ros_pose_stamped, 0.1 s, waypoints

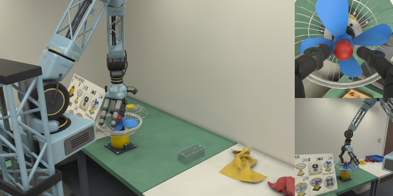R 541 80 175, 0 0 -100, -97 -24 0, 44, tips 0 -35 176, 30 124 157, 0 32 178, -30 125 157. Base. Camera -569 -858 807, 77 53 -35, 56 -83 -2
pose: {position: {x: 0.5406, y: 0.0803, z: 0.1752}, orientation: {x: 0.788, y: -0.616, z: -0.001, w: 0.000}}
gripper: {position: 0.0442}
thumb: {thumb_x: 0.0000, thumb_y: -0.0350, thumb_z: 0.1762}
index: {index_x: 0.0303, index_y: 0.1242, index_z: 0.1573}
middle: {middle_x: 0.0000, middle_y: 0.0325, middle_z: 0.1783}
ring: {ring_x: -0.0303, ring_y: 0.1249, ring_z: 0.1567}
base: {forward: 0.0000, left: 0.0000, turn_left: 0.000}

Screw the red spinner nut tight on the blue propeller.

pose: {position: {x: 0.5402, y: 0.0803, z: 0.1748}, orientation: {x: 0.787, y: -0.617, z: -0.001, w: 0.000}}
gripper: {position: 0.0335}
thumb: {thumb_x: 0.0000, thumb_y: -0.0290, thumb_z: 0.1762}
index: {index_x: 0.0303, index_y: 0.1242, index_z: 0.1570}
middle: {middle_x: 0.0000, middle_y: 0.0265, middle_z: 0.1783}
ring: {ring_x: -0.0303, ring_y: 0.1242, ring_z: 0.1575}
base: {forward: 0.0006, left: 0.0000, turn_left: 0.000}
